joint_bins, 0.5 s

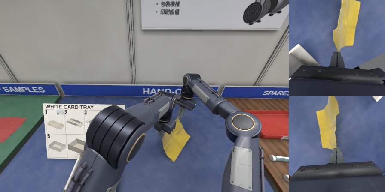R joints 15 63 50 43 -52 98 -121, 619 -211 942, -15 14 -98, 67 75 0, 2. L joints -55 56 -32 73 10 67 -14, 478 -85 947, 0 0 -100, -67 -75 0, 1. Torso joints 483. Base. Camera 61 -2 1511, 80 0 -61, 0 -100 0

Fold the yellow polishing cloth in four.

129 118 129 129 132 136 127 0 123 123 128 122 126 140 133 0 128 128 128 128
